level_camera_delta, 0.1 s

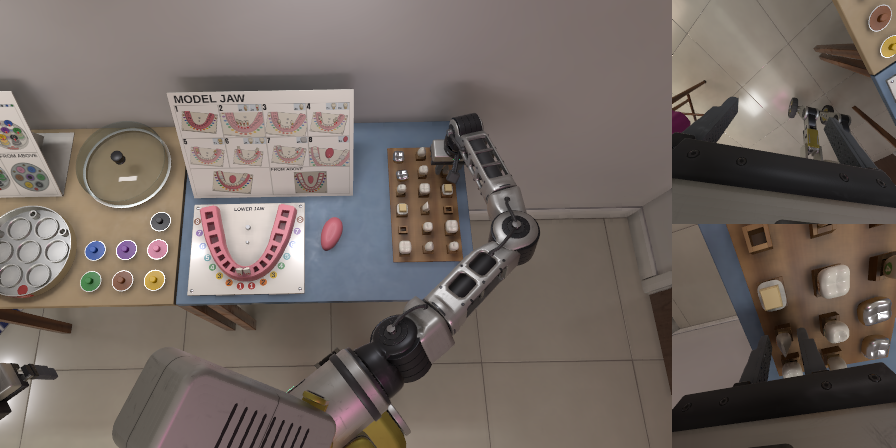R 275 1169 544, 0 100 0, -100 0 -1, 33. L -591 948 -10, 0 100 0, 79 0 61, 110. Base. Camera 1207, -1 95 32, 100 1 0

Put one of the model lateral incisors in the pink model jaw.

R500499500500500500500 L500500500 B500500500
